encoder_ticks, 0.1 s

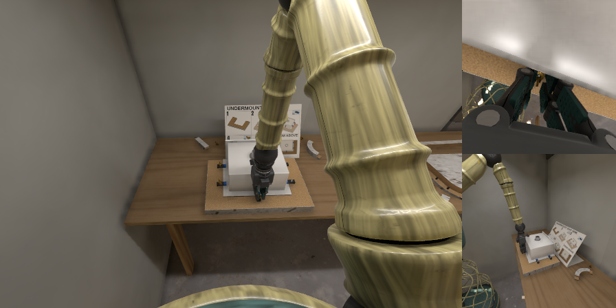R joints 132 6 -8 122 9 -10 173, 591 -315 920, 0 0 -100, -21 -98 0, 15. Torso joints 752. Base. Head -19 41. Camera 130 -27 1608, 71 -24 -66, -32 -95 0
3550,2115,1960,3437,2151,1935,4021,15,752,0,0,2048,1833,2517

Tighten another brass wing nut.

3550,2115,1960,3437,2153,1936,4022,17,752,0,0,2048,1834,2518
